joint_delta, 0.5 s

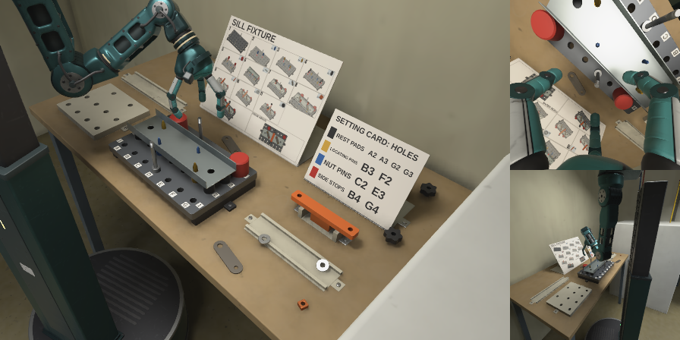R joints 43 1 125 -34 -93 -144, 266 -276 168, -5 -9 -99, 4 100 -9, 101, tips 0 -64 153, 49 28 153, -48 28 152. Torso joints 824. Base. Camera -496 -851 776, 66 36 -66, 48 -88 1

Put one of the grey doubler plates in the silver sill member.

R371580264300482783462t500517500i480489500m519489500 B500500500
